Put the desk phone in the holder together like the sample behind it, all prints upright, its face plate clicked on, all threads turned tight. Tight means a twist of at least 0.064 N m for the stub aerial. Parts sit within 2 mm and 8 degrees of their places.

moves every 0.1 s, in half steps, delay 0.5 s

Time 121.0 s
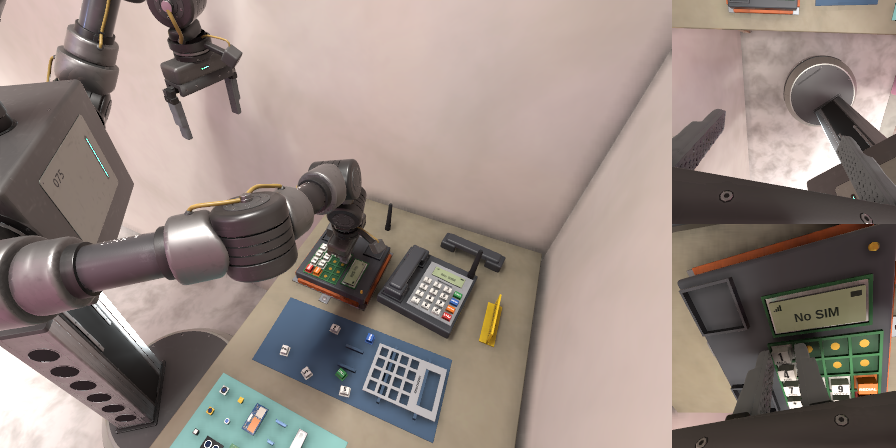C545 R506677400502598521455520413022e473589336 L440593416500600500438500422110e404517470

R495484485498502502497e500482492
R484492450496510501500e503478456
R472496410492518500500e506478417
R460500375489524502500
R455498357489526504500
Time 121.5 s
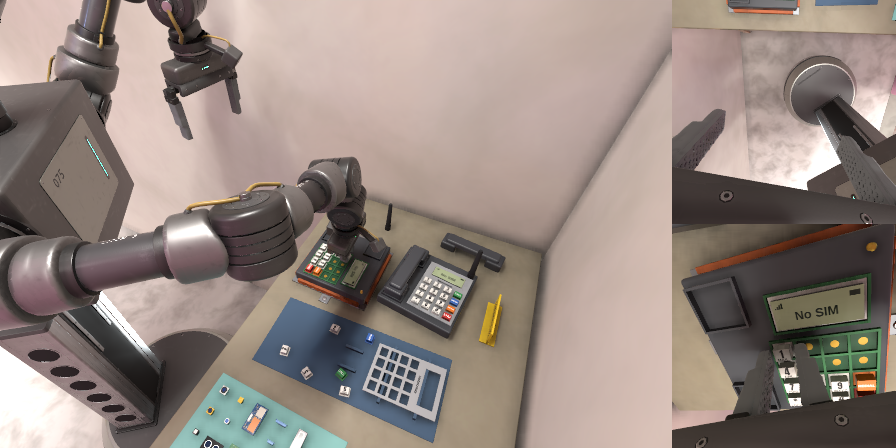C545 R506676400502598521455520413022e473588336 L440593416500600500438500422110e404517470

R453500349487528503500
R452500351487530503500
R450500352487530505500e475488386
R452504355487528505500e470490391
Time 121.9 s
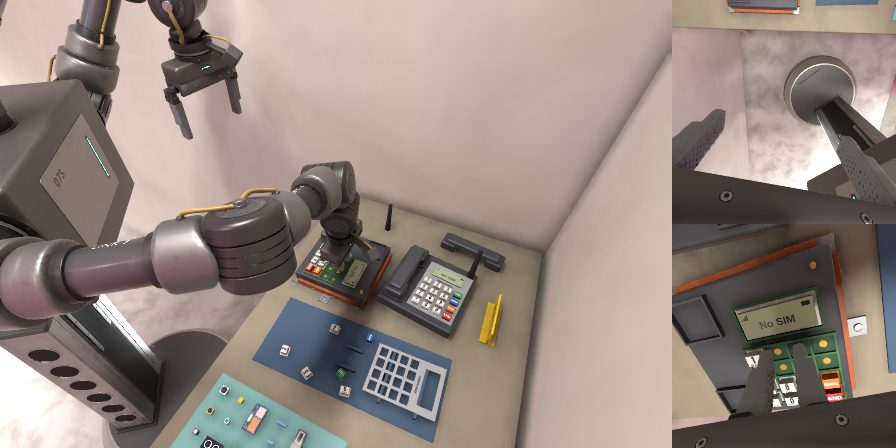C545 R502674388503598517448516416019e474584327 L440593416500600500438500422110e404517471

R453518359488526508500e467502397
R458532374490524506500e468514411
R470536412493518505500e478520442
R485528456
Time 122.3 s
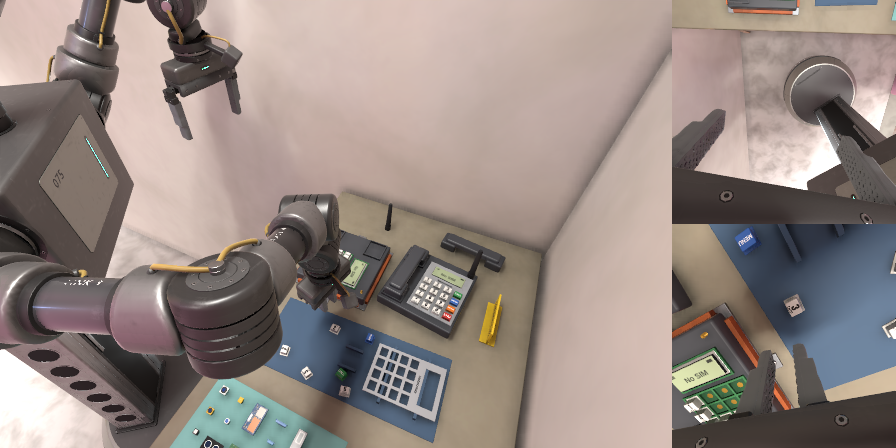C545 R493674360504600509432509427019e472582303 L440593416500600500438500422110e404517471

R496516489498502502500
hold
hold
hold
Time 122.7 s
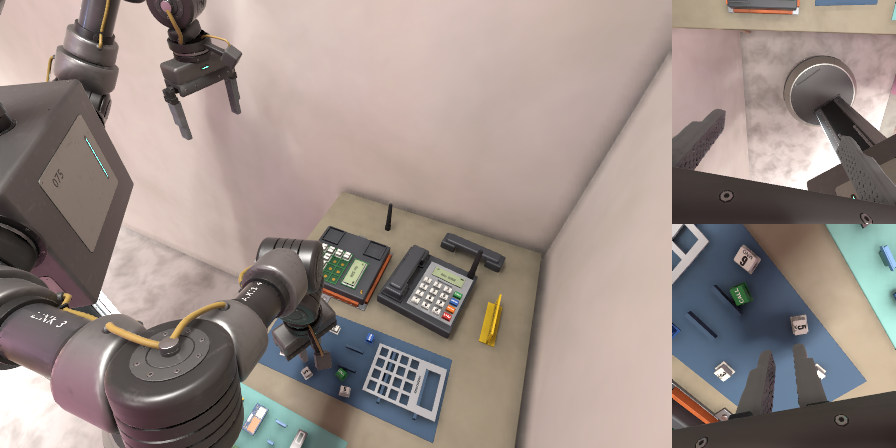C545 R485678334501600502421502439019e466582283 L440593415500600500438500422110e404517471

R498500498
R498506498
R500518500
R500526500
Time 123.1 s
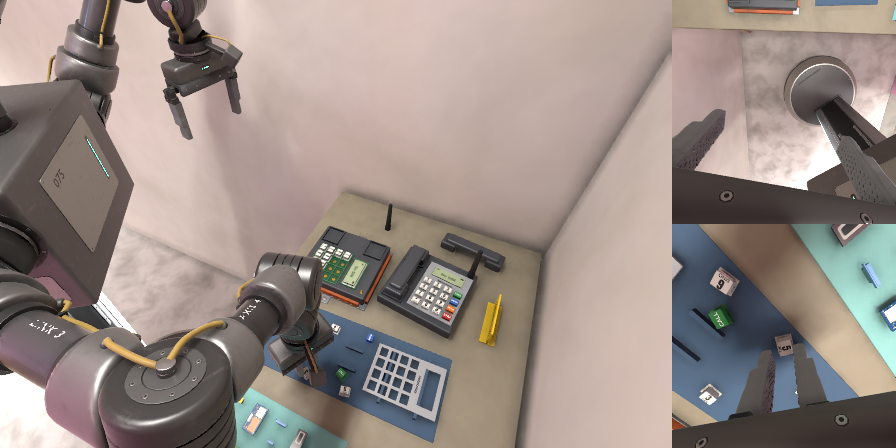C545 R484681331500600500419500441019e465585279 L440593416500600500438500422110e404517470

R500526500
R500516500
hold
R500502500500500500492
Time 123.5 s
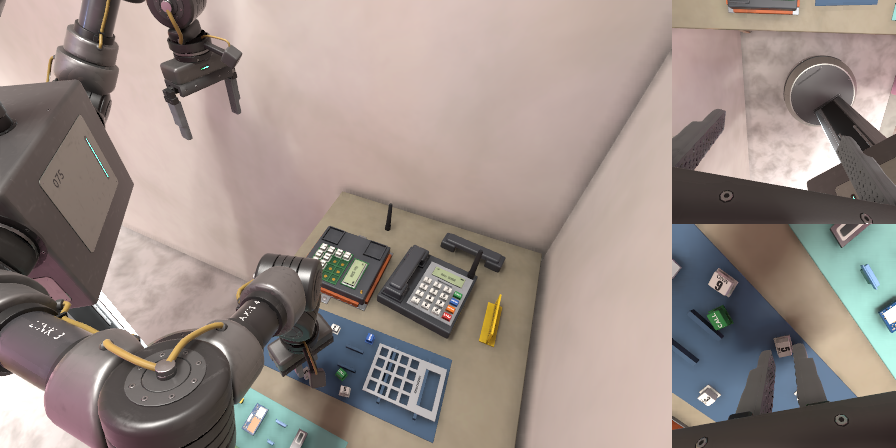C545 R483682330500600500419500441019e465585279 L440593416500600500438500422110e404517470

hold
hold
hold
R500492500
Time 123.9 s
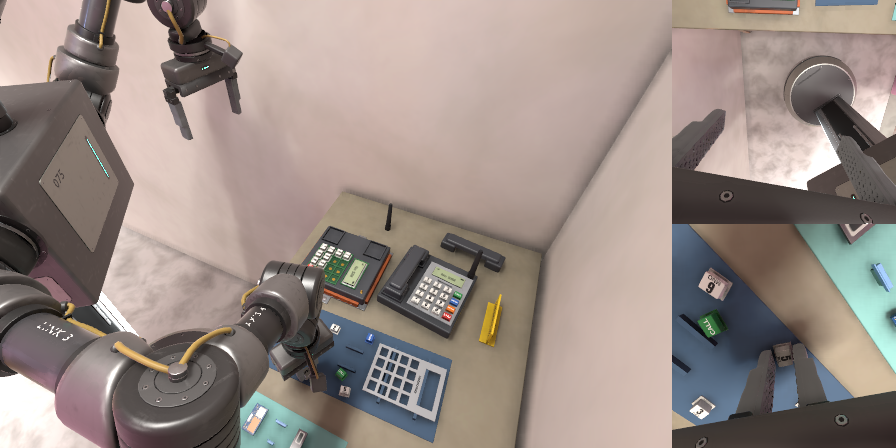C545 R484686330500600500419500441019e465588280 L440593416500600500438500422110e404517470

R500480500
R500462508500494500500
R504448521500482498500
R512442550501458494500
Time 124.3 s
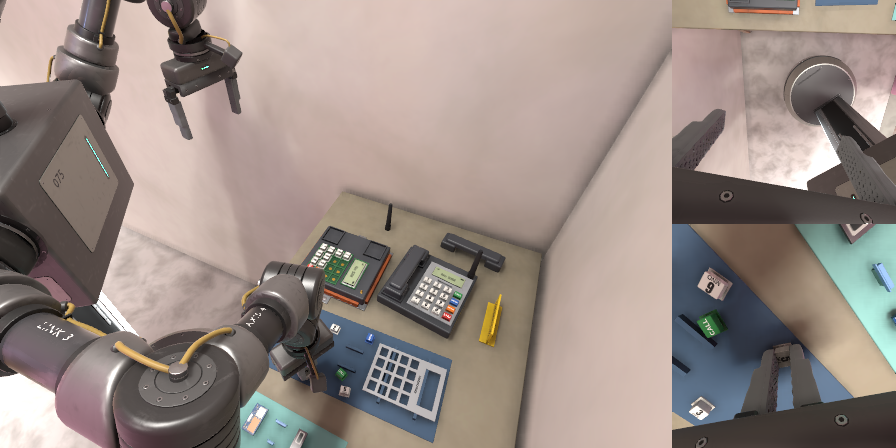C545 R484686330500600500419500441013e465588280 L440593416500600500438500422110e404517470

R521452584504428493500e519460563
R529468613506404491500e527468586
R533484624508394491500
R530496627510390492500
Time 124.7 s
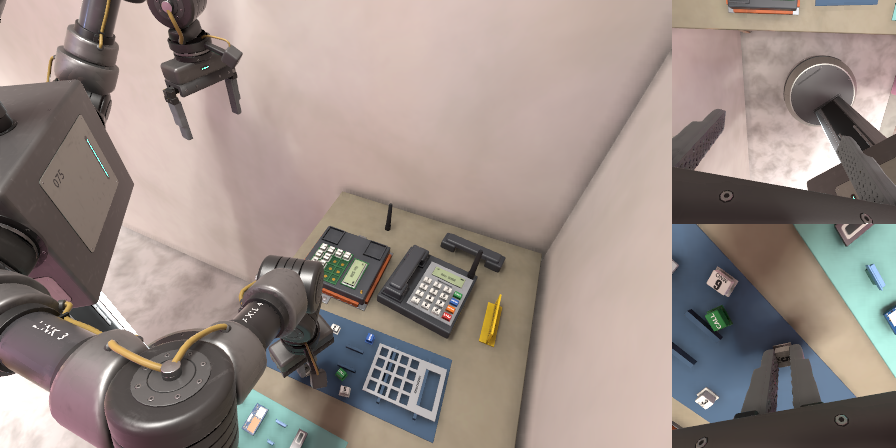C545 R484682331500600500421500439013e465586279 L440593416500600500438500422110e404517470

R528500627511390494500
R526500626513390497500
R526498624513392499500e511498609
R524500624512392501500e505496618
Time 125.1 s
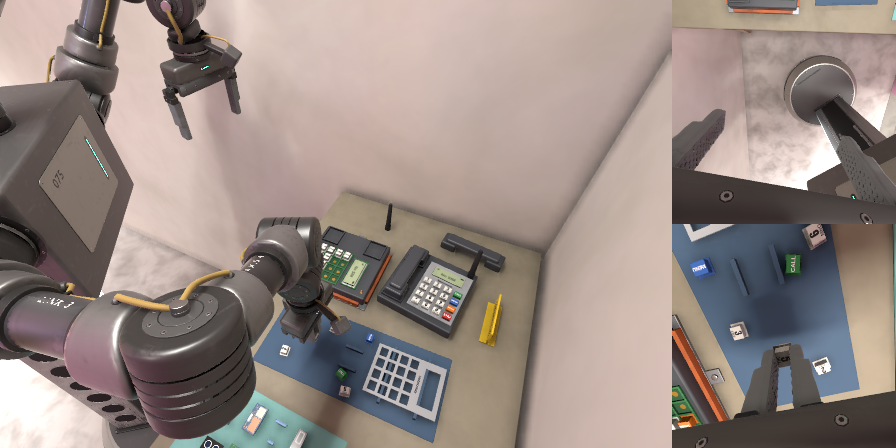C545 R488673348504600504460506408013e468579290 L440593416500600500438500422110e404517470

R525498622512392501500e498500633
R520500605512408503500e492506621
R513504572508436502500e490510592
R507508536506466501500e493508552
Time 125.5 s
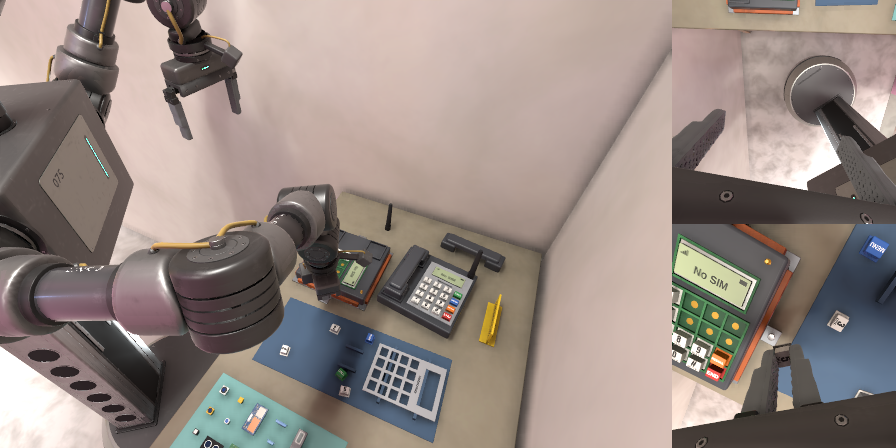C545 R493673369501599513524512404013e472579308 L440593416500600500438500422110e404517470

R501512513502486500500e498510520
R500512500e501510504
R500508498e500504500
Re500500498
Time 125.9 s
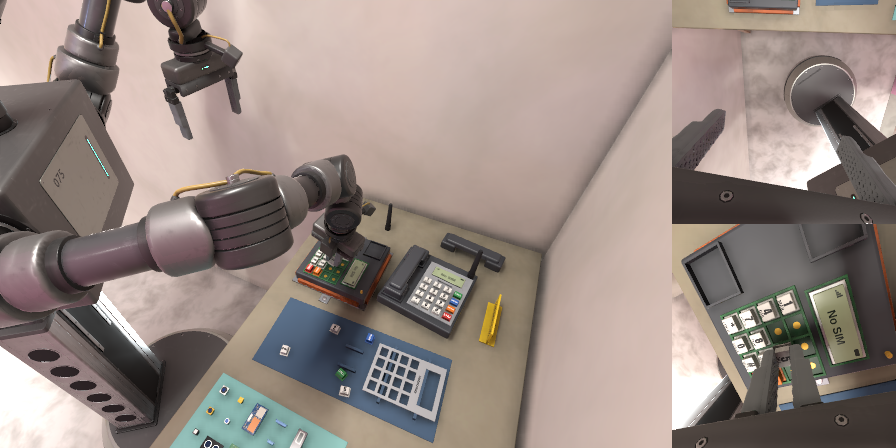C545 R498673395487598517583520447013e472579332 L440593416500600500438500422110e404517470

hold
hold
R500504500
R502508500
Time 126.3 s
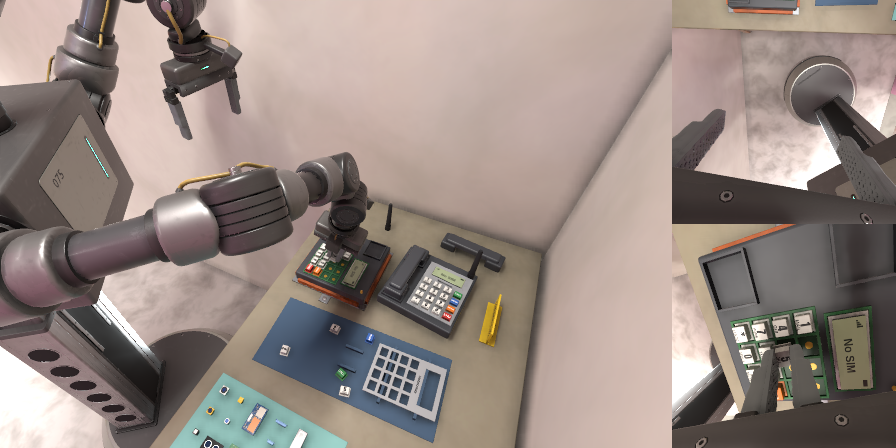C545 R498675397485597517588521457013e472581340 L440593415500600500438500422110e404517470

R502510500
hold
R500506498
hold
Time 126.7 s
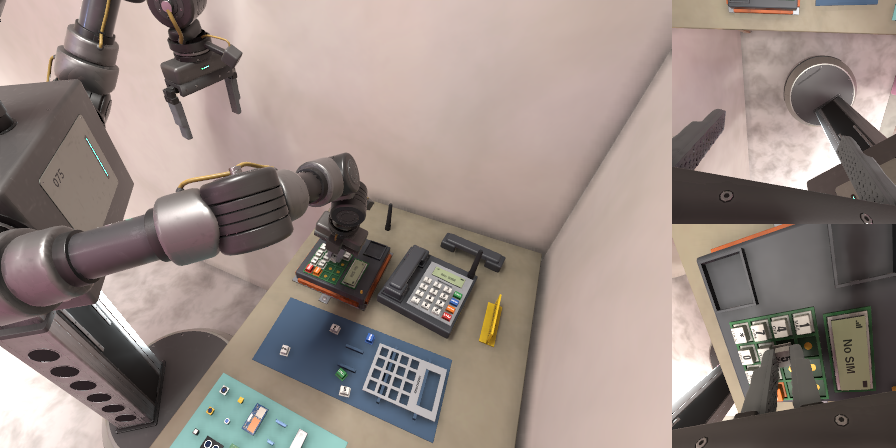C545 R498675397485597517588521456013e472581340 L440593416500600500438500422110e404517470

hold
R500500498500500500506
hold
hold
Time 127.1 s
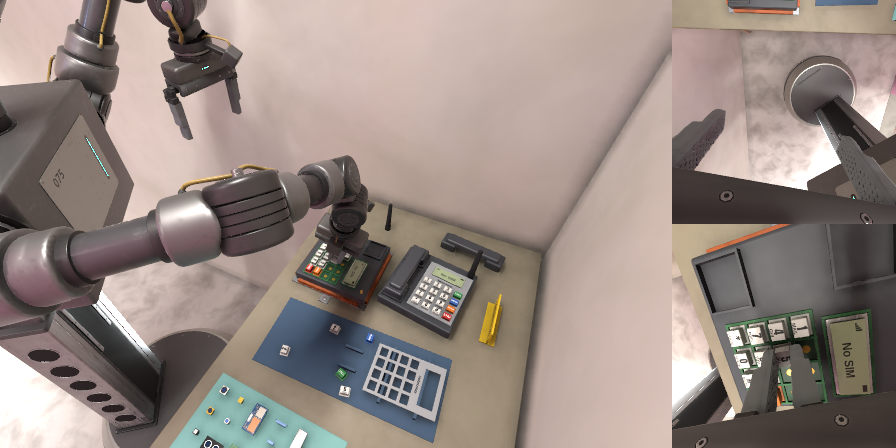C545 R499677397485597517587521456013e472582340 L440593416500600500438500422110e404517470

hold
hold
hold
R500494500
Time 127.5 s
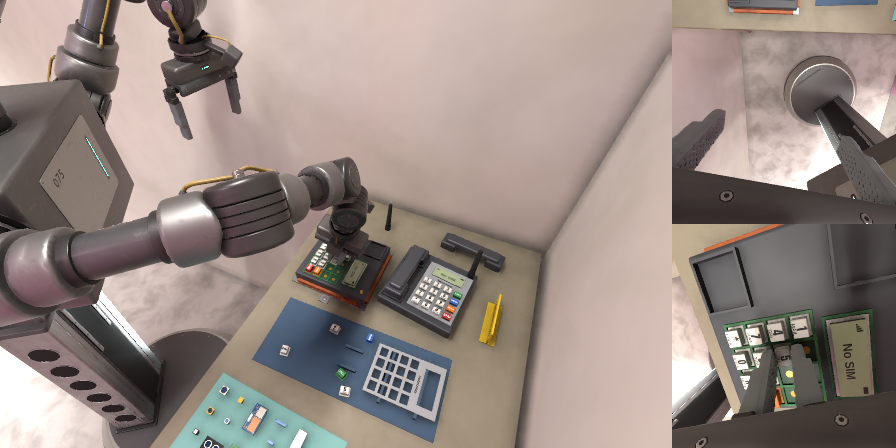C545 R499678397485597517587521456019e472583340 L440593416500600500438500422110e404517470

R498486498
R499482496500502500500
R501484488500506498500
R503490456498522498500
R507496420495540497500
R508500385491556496500
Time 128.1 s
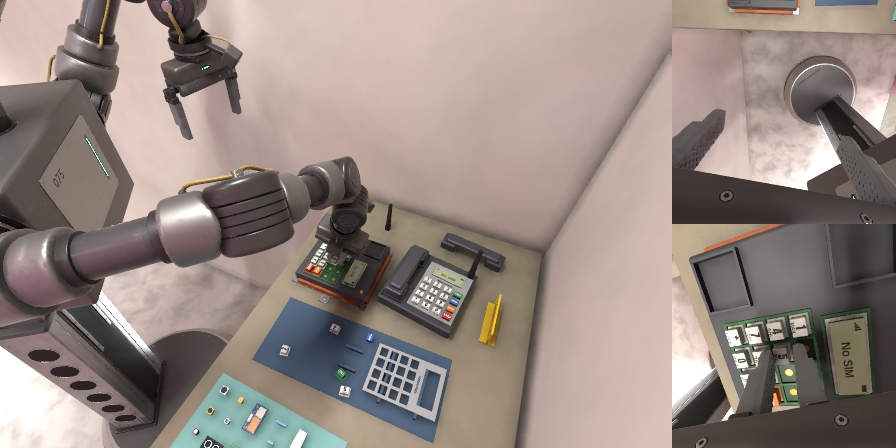C545 R499677397485597517588521456019e472582340 L440593416500600500438500422110e404517470

R509500373491564496500
R509500365489568496500
R506500366488568497500e488492393
R506500366488566499500e484490404
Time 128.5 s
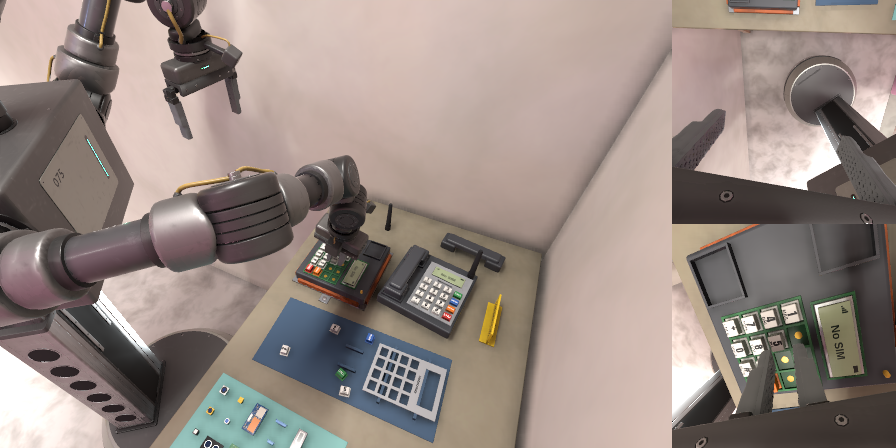C545 R499674392488598517583519448019e472580335 L440593416500600500438500422110e404517470

R506500366487566501500
R507500364489568502500
R505504364489566504500
R503518372489562504500
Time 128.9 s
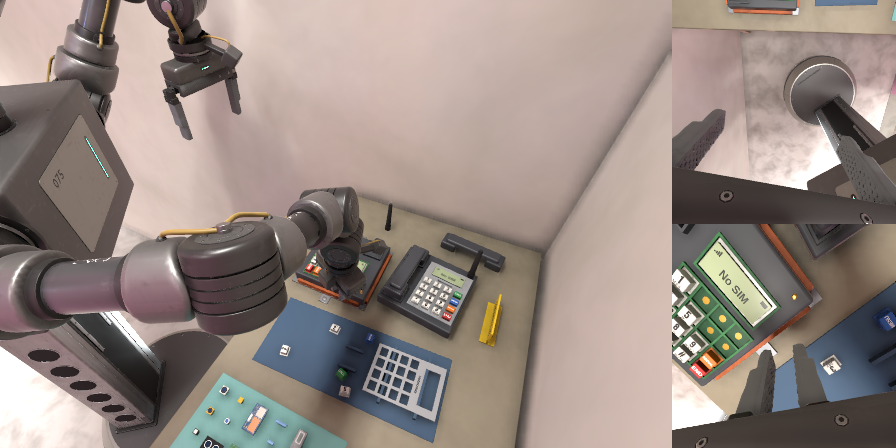C545 R501674370497599515559514420019e473579313 L440593415500600500438500422110e404517471

R504530386489556504500
R502536423493538505500
R502528462495520503500
R500516490
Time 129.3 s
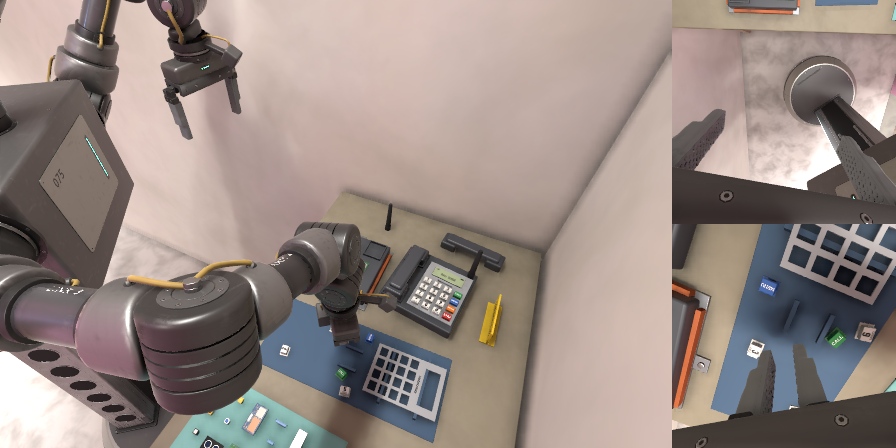C545 R502674341502600506512506401019e469578294 L440593416500600500438500422110e404517471

hold
hold
hold
hold
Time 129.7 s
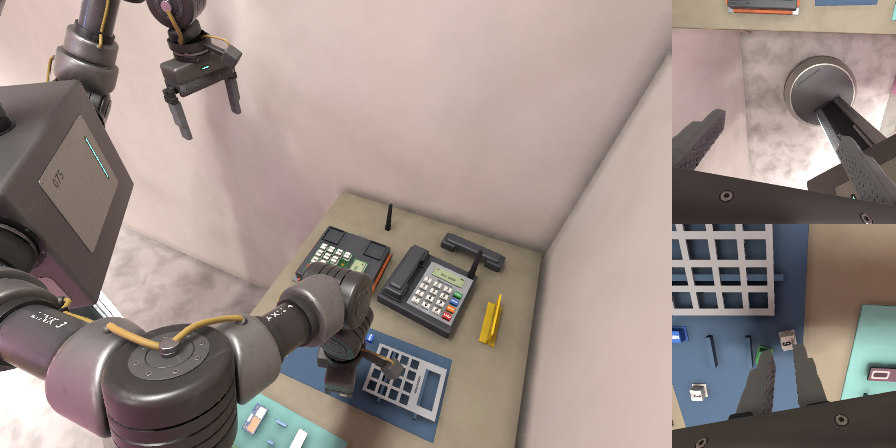C545 R503680321500600501479501402019e465582282 L440593415500600500438500422110e404517470

R500512500
R500524500e502510500
R498528500e503514503
R500522500e502510500
